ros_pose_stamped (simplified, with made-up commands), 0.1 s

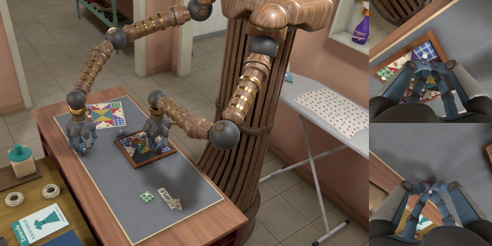R 796 -90 915, -1 0 -100, -11 99 0, 17, tips 0 -19 178, 19 0 179, 0 18 179, -18 0 179. L 487 70 921, -1 0 -100, -30 95 0, 5, tips 0 13 178, 12 1 178, 0 -12 179, -13 0 178. Base. Camera 1103 1229 2078, -44 -66 -61, -86 51 6
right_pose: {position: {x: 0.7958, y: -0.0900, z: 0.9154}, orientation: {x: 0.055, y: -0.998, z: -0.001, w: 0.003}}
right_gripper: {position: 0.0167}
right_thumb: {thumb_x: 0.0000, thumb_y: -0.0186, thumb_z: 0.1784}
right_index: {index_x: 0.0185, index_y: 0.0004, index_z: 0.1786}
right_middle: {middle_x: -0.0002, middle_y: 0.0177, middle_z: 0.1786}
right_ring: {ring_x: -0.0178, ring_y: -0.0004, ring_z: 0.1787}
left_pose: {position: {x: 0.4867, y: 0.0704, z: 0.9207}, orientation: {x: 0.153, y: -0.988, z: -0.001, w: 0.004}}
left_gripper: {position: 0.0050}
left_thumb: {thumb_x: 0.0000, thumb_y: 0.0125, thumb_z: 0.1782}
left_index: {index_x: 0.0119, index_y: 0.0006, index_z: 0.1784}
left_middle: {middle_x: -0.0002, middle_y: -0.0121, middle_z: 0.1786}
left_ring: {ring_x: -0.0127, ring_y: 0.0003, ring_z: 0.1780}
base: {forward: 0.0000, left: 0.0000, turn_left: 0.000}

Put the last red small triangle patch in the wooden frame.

right_pose: {position: {x: 0.7961, y: -0.0894, z: 0.9137}, orientation: {x: 0.054, y: -0.999, z: -0.001, w: 0.002}}
right_gripper: {position: 0.0170}
right_thumb: {thumb_x: 0.0000, thumb_y: -0.0187, thumb_z: 0.1784}
right_index: {index_x: 0.0187, index_y: 0.0003, index_z: 0.1786}
right_middle: {middle_x: -0.0002, middle_y: 0.0177, middle_z: 0.1783}
right_ring: {ring_x: -0.0178, ring_y: -0.0004, ring_z: 0.1785}
left_pose: {position: {x: 0.4860, y: 0.0691, z: 0.9209}, orientation: {x: 0.153, y: -0.988, z: -0.001, w: 0.004}}
left_gripper: {position: 0.0000}
left_thumb: {thumb_x: 0.0000, thumb_y: 0.0025, thumb_z: 0.1723}
left_index: {index_x: -0.0031, index_y: 0.0004, index_z: 0.1694}
left_middle: {middle_x: 0.0007, middle_y: 0.0030, middle_z: 0.1695}
left_ring: {ring_x: 0.0022, ring_y: 0.0002, ring_z: 0.1690}
